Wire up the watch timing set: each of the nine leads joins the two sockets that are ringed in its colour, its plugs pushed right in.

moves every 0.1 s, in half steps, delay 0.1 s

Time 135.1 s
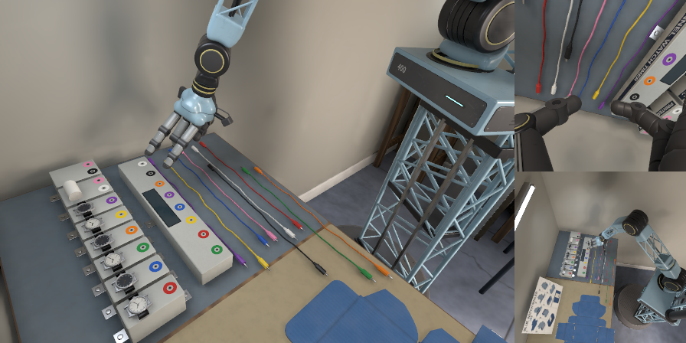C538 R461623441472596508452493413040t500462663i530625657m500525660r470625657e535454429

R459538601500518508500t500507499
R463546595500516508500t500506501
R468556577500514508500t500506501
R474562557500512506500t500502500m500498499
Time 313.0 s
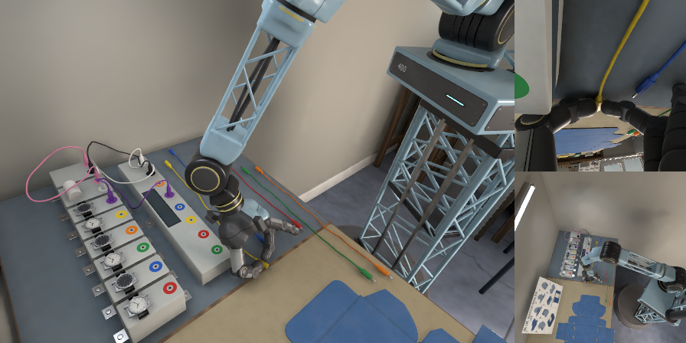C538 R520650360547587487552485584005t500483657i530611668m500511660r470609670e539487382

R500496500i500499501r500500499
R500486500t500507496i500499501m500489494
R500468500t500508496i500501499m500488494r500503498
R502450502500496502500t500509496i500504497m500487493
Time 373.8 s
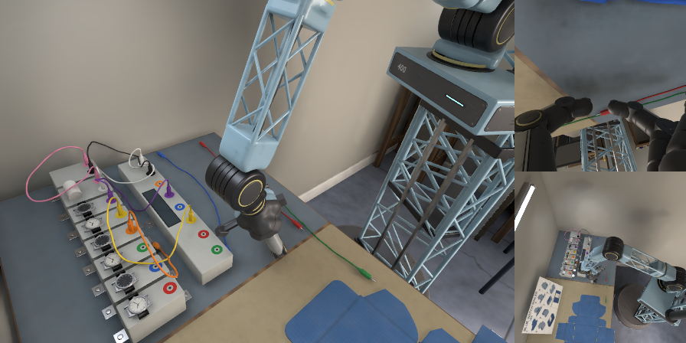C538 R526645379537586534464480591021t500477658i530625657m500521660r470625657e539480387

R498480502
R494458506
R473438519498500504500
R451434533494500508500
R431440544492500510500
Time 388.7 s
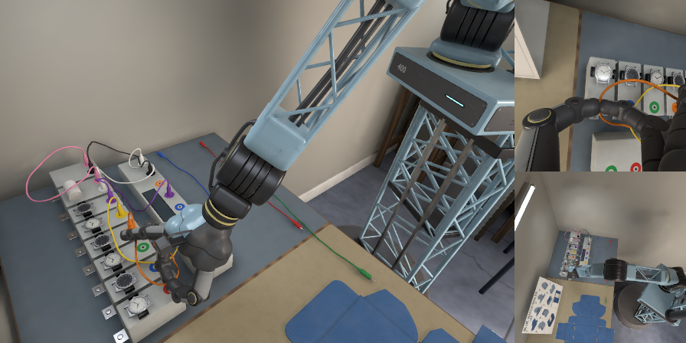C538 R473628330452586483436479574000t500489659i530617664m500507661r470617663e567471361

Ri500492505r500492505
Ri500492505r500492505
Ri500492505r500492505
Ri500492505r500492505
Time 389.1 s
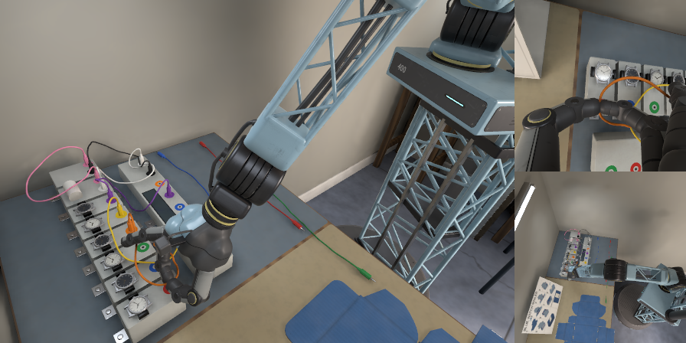C538 R473628330452586483436479574000t500489659i530607670m500507661r470608669e567471361

Ri500493504r500492505
Rr500491504
Rr500493503
Ri500498501r500496502
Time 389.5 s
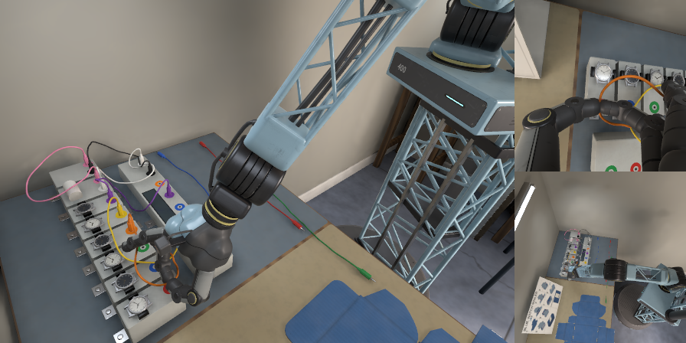C538 R473628330452586483436479574000t500489659i530600674m500507661r470598675e567471361

Rt500502497i500505497m500496496r500506497
Rt500495499i500515491m500505498r500520489
Rt500490499i500520486m500511499r500518489
Rt500489500i500519486m500512500r500519487
Ri500511491m500509501r500514489
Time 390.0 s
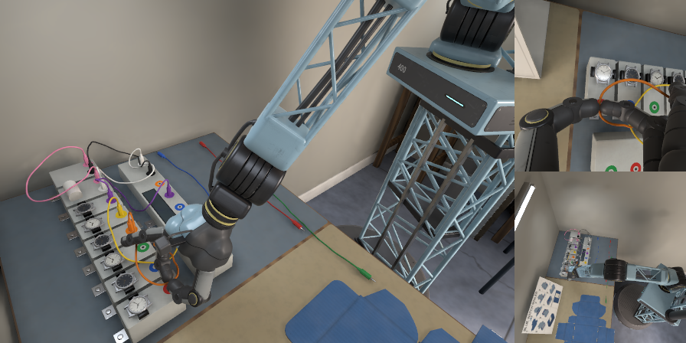C538 R473628330452586483436479574003t500485657i530612667m500512659r470611668e567471361

Rt500496501i500507494m500504501r500510492
Rt500499500
hold
R500500500504500502500
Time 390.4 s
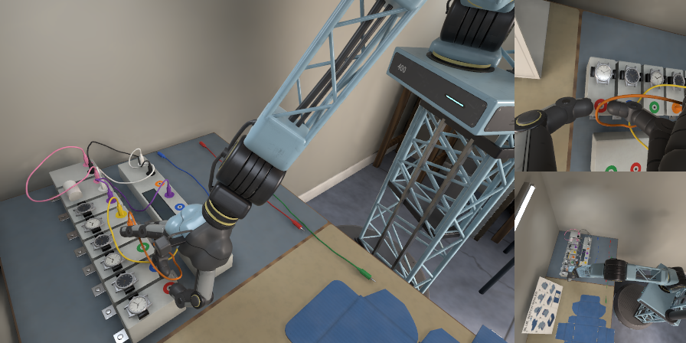C538 R473628330452586483436479574019t500478658i530624657m500520660r470624657e567471361

R500500498510500506500
R502500496518500510500
R504498496522502513500
R504500498524504515500
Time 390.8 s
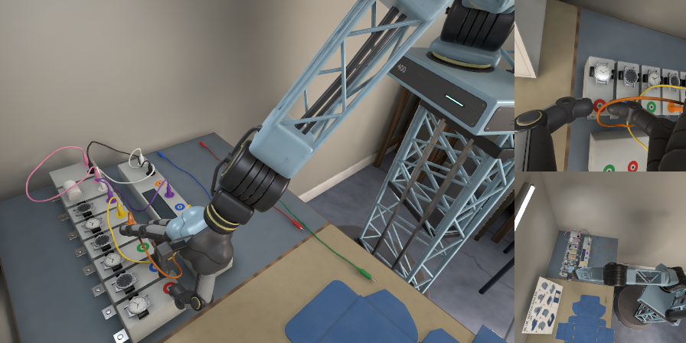C538 R473628330449585488437472572019t500478658i530625657m500520660r470625657e573474356

R502500498526504517500
R502500496524502515500
R502498496522502515500
R500498500516502510500
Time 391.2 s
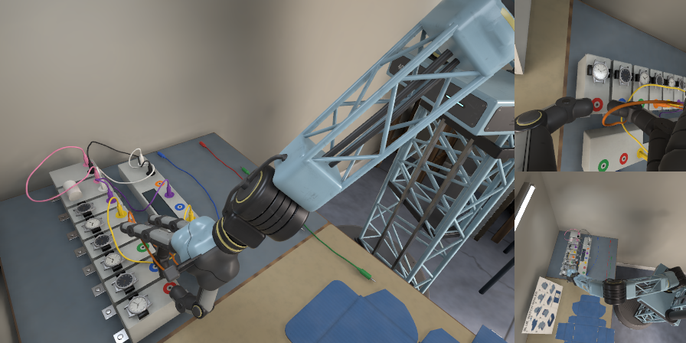C538 R474628330441581503441455567019t500478658i530625657m500520660r470625657e587483343

R502500498512502508500
hold
hold
hold
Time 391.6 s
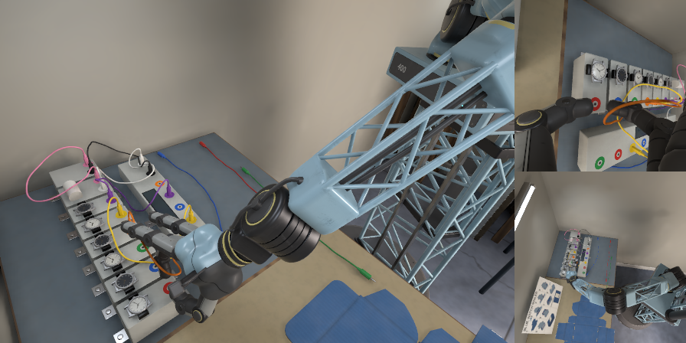C538 R474628330437577511445446563019t500478658i530625657m500520660r470625657e595489338

hold
Rt500502500m500498500
Rt500505500m500495500
Rt500505500m500495500
Rt500504500m500495500
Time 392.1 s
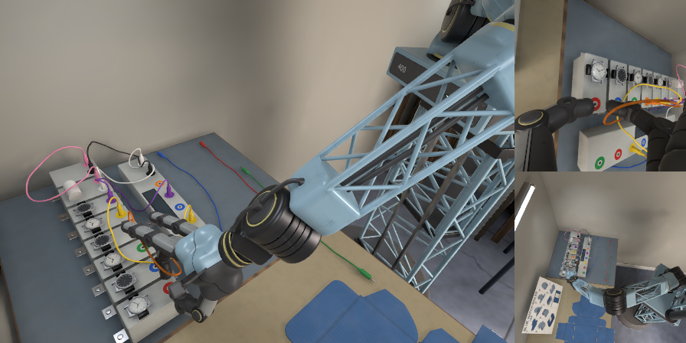C538 R474628330437577511445446564014t500480658i530625657m500517660r470625657e595490338

Rt500503500m500495499
Rt500503500m500495500
Rt500504500m500495500
Rt500504500m500495500
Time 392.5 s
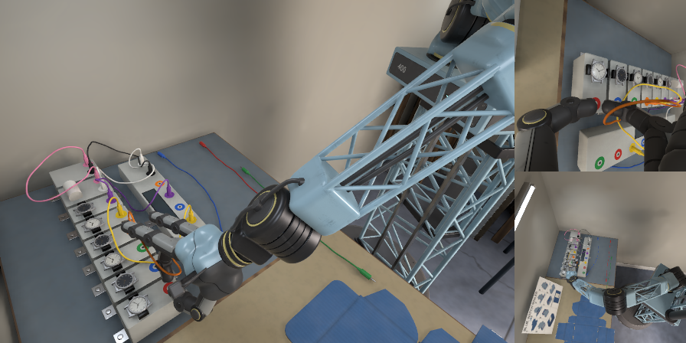C538 R474628330437577511445446564004t500484658i530625657m500512660r470625657e595490338

Rt500504500m500496500
Rt500504500m500497500
Rt500504500
Rt500501499i500498502m500497498r500498502
Rt500501498i500493506m500495497r500494506
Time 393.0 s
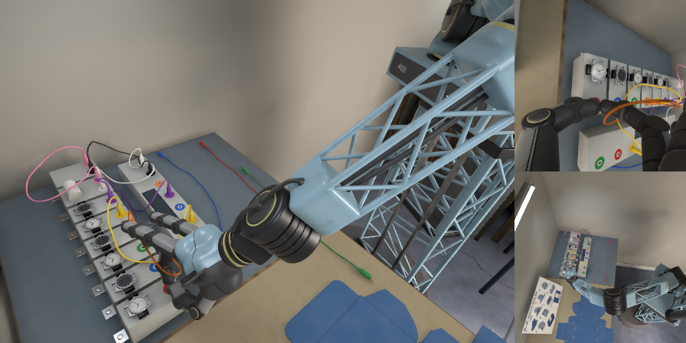C538 R474628330437577511445446564000t500488659i530625657m500508661r470625657e595490338

Rt500501498i500493506r500493506
Ri500493506m500496498r500493506
Rt500502499i500494505
Rr500496503
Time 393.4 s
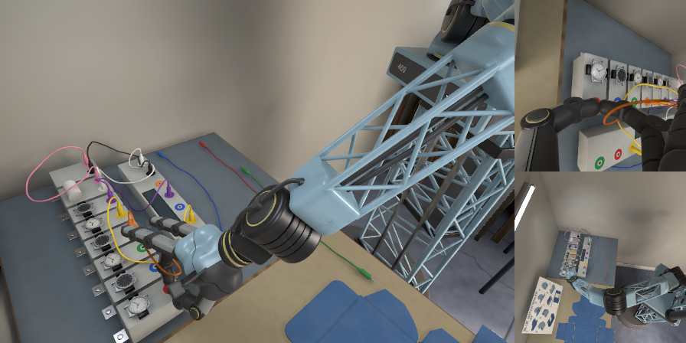C538 R474628330437577511445446564000t500488658i530618663m500507660r470618663e595490338

R500498500i500498501r500498501
R508488496t500501499r500499501e502484504
R516476490i500500499r500498501
R530458485500500498500t500502499i500497502m500496498
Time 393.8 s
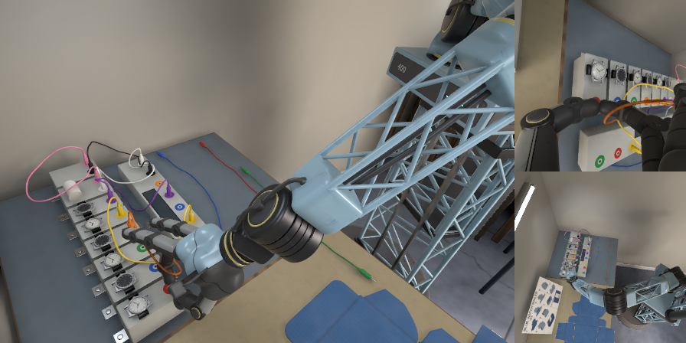C538 R475626329437577511445446564000t500488658i530614665m500507660r470616665e595489338

R543448481500504496500t500505498i500494504m500492496r500498501
R549438481498510492500t500506497i500492505m500491495r500493504
R552440487498514488500i500492505r500492505
R550440495500516486500i500492505r500492505
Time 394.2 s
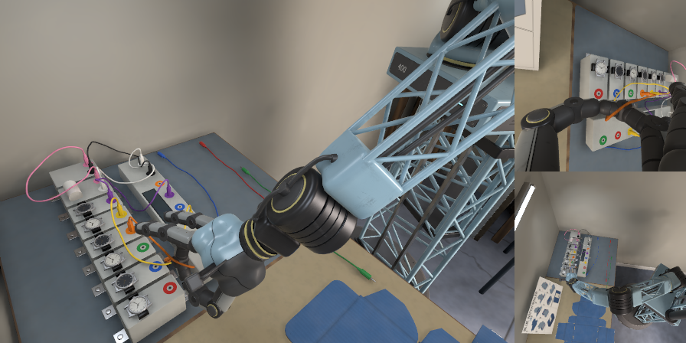C538 R483615326440579512446448566000t500488657i530608669m500507660r470610668e599477341

R552440499500518484500i500492505r500492505
R552438507498520484500i500492504r500492505
R550438519498520482500r500493504
R545442531498522482500e476428559
